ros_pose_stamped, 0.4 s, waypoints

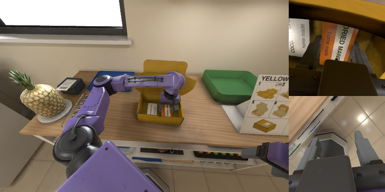R 390 -203 136, 26 0 -97, 0 -100 0, 67. L 463 157 34, 0 0 -100, 52 -85 0, 57. Base. Head 38 46. Camera 114 50 503, 55 43 -72, 62 -79 0
right_pose: {position: {x: 0.3901, y: -0.2032, z: 0.1364}, orientation: {x: 0.992, y: 0.002, z: 0.129, w: 0.001}}
right_gripper: {position: 0.0667}
left_pose: {position: {x: 0.4625, y: 0.1573, z: 0.0337}, orientation: {x: -0.963, y: -0.270, z: 0.002, w: 0.001}}
left_gripper: {position: 0.0574}
base: {forward: 0.0000, left: 0.0000, turn_left: 0.000}
head: {pan: 0.665, tilt: 0.803}

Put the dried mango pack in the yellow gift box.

right_pose: {position: {x: 0.3899, y: -0.2033, z: 0.1364}, orientation: {x: 0.992, y: 0.002, z: 0.129, w: 0.001}}
left_pose: {position: {x: 0.4617, y: 0.1568, z: 0.0276}, orientation: {x: -0.964, y: -0.267, z: -0.001, w: 0.002}}
left_gripper: {position: 0.0724}
head: {pan: 0.663, tilt: 0.803}
